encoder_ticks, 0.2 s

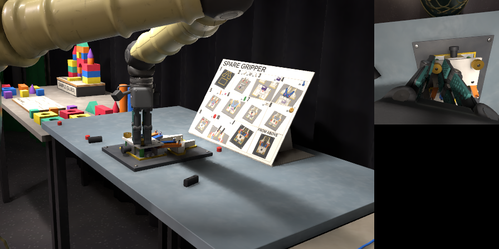R joints 114 51 58 134 -88 -71 -75, 528 -177 76, 0 -1 -100, 46 89 -1, 19. Torso joints 618. Base. Camera -122 -1125 408, 63 73 -25, 76 -65 2
3340,2634,2706,3568,1042,1238,1198,19,618,0,0,2048

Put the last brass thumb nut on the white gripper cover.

3343,2632,2701,3565,1046,1243,1485,0,617,0,0,2048
